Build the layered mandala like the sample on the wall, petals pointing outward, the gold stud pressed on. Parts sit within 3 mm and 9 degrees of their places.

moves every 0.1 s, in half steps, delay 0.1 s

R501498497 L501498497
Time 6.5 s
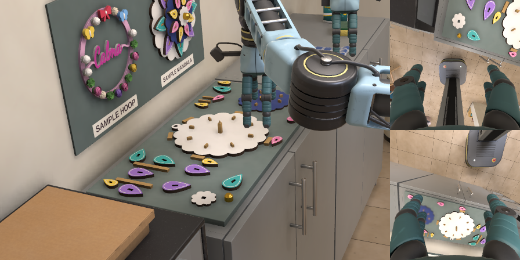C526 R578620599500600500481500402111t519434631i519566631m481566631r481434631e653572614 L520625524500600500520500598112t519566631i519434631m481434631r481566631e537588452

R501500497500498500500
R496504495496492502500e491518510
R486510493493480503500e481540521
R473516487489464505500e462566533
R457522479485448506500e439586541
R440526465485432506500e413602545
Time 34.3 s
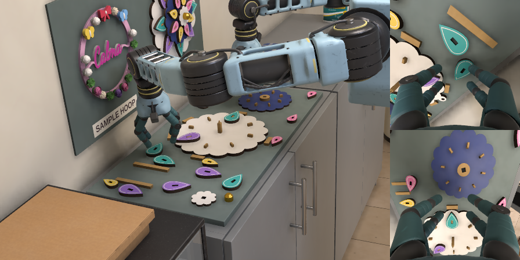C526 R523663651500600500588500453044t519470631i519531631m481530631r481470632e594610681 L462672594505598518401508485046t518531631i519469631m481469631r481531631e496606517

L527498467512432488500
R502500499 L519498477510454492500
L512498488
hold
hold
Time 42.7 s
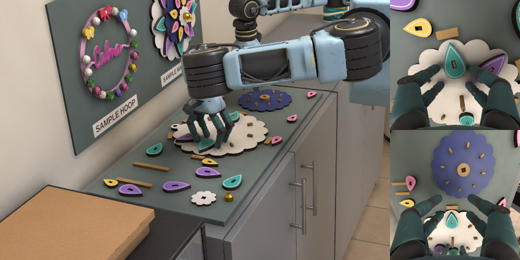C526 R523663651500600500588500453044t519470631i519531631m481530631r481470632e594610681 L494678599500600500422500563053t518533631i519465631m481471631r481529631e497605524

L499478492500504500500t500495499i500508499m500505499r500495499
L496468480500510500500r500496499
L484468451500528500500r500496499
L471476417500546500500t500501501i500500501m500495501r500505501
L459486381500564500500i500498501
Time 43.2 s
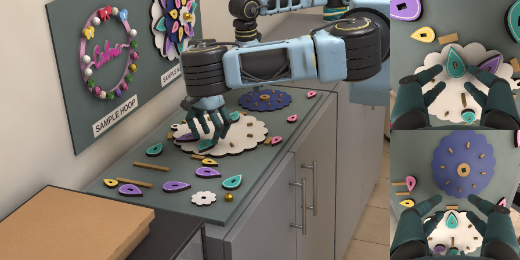C526 R523663652500600500588500453044t519470631i519531631m481530631r481470632e594610681 L492673594500600500428500570042t518529630i519471630m481475630r481525630e496602517

L449494359500576500500m500495501
L445498348500582500500
L443502344500584500500
L445508349499580498500
L449514363499574498500
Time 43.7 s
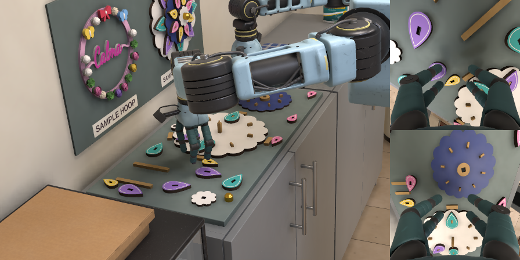C526 R523663651500600500588500453044t519470631i519531631m481530631r481470632e594610681 L482672566500600501474499597045t518531631i519469631m481470631r481531631e500600490

L463516396498556501500
L476512432498538501500
L488506466
hold
L500500496
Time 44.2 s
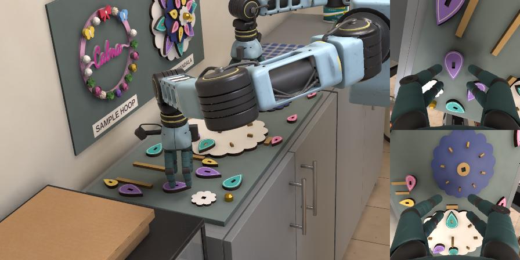C526 R523663651500600500588500453044t519470631i519531631m481530631r481470632e594610681 L475675549501600500506500600045t518531631i519469631m481470631r481531631e504600480

hold
hold
L502504499
L502508499
L504518498
L504526498
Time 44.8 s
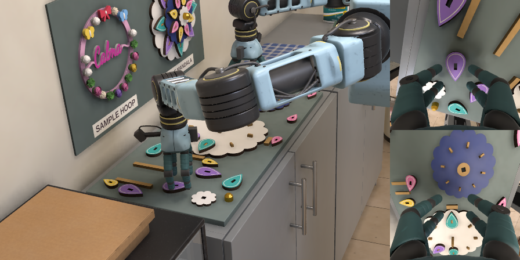C526 R523663651500600500588500453044t519470631i519531631m481530631r481470632e594610681 L475676548500600500506500600045t518531631i519469631m481470631r481531631e504600480

L504526498
L503520501501502502500t500494500i500505500m500505500r500494500
Lt500489500r500490500e496496506
Re496494500 L502504499t500495500i500505500m500505500r500495500
L502502499500500500500t500495500i500506500m500505500r500495500
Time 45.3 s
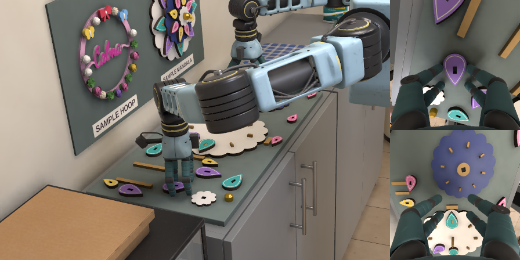C526 R523663651500600500588500453044t519470631i519531631m481530631r481470632e594610681 L475680548500600500507500600037t518524631i519471631m481474631r481524631e504601481

Lt500499500i500501500m500505500r500496500
Li500502500m500501500r500499500
Lt500495498i500507498m500505498r500495498
Li500508498
Lt500494499m500505499r500495499
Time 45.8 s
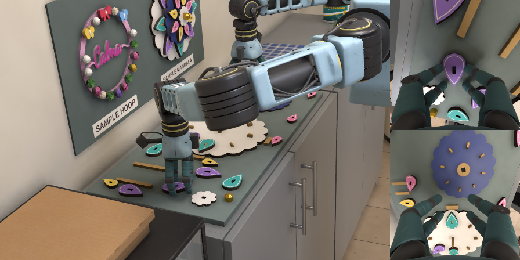C526 R523663651500600500588500453044t519470631i519531631m481530631r481470632e594609681 L475680548500600500507500600035t518523631i519472631m481479630r481520630e504601481

L502496499
L503488501
L507472506500504500500
L514458513500512500500t500497499i500507499m500499500r500501500
L538458538500534500500r500501500
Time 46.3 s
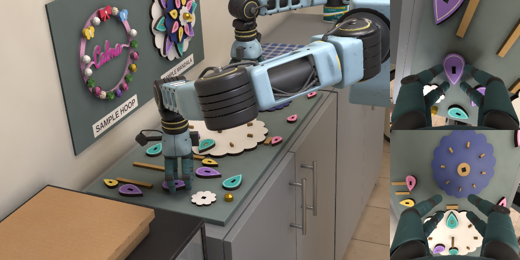C526 R523663651500600500588500453044t519470631i519531631m481530631r481470632e594609681 L475678549500600500508500600035t518523631i519472631m481482630r481517630e504600481

L561466563500558500500
L582480591500580500500
L595490608500596500500
L602496620500604500500
L605498621500606500500
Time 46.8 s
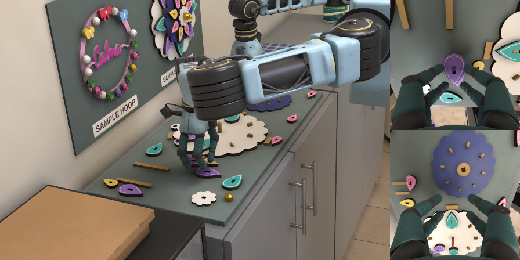C526 R523663651500600500588500453044t519470631i519531631m481530631r481470632e594609681 L491672567499600500559501581035t518523631i519472631m481481630r481518630e499599493

L599502617502600499500e478504618
L589504608502592499500e486500617
L566506581502570499500t500495499i500508499m500501500r500499500e494504589
L544504553502546499500
L524502527502524499500
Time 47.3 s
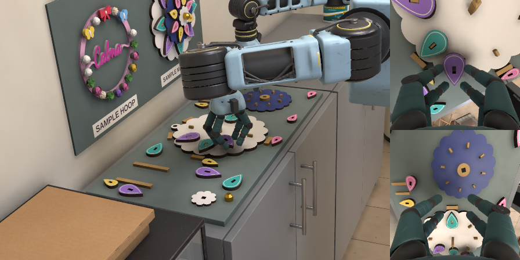C526 R523663652500600500588500453044t519470631i519531631m481530631r481470632e594609681 L507673587500600500594501535035t518523631i519473631m481482630r481518630e496600513

Lt500496499i500506499m500499500
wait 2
L499500498
hold
L501500497500500500500
L501502497500502500500
L502506499
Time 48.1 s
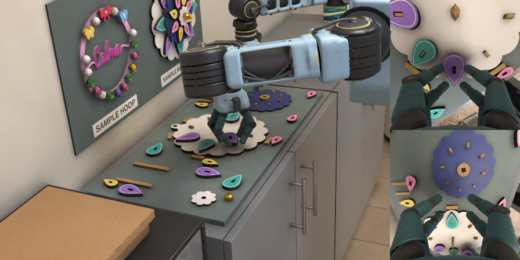C526 R523663651500600500588500453044t519470631i519531631m481530631r481470632e594609681 L508674588500600500595500530035t518523631i519472631m481481630r481517630e496601515

L502512499
L502516499500502500500
L501518497
L501516497
L501512497
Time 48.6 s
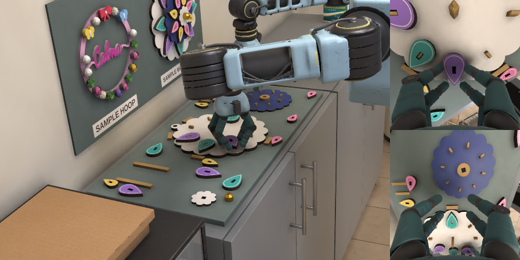C526 R523663651500600500588500453044t519470631i519531631m481530631r481470632e594609681 L508676588500600500596500529035t518523631i519473631m481481630r481517630e496602515

Lt500498499i500503499
Lt500499500i500501500
Lt500502500i500498500m500498500r500502500
Lt500504500i500495500m500495500r500505500
Lt500506500i500493500m500492501r500511501
